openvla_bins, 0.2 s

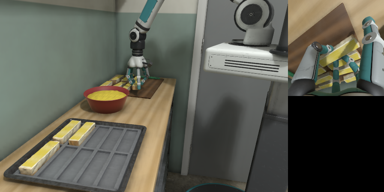R -38 -74 1157, -2 94 34, -98 -9 17, 33, tips 0 -25 146, 97 -32 141, 15 20 146, -15 20 146, -97 -32 141. Base. Camera 1205, 2 -94 -34

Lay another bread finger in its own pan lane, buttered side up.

128 98 114 128 128 128 30 128 128 128 128 128 128 128 128 128 128 128 128 128 128 128 128 128 128
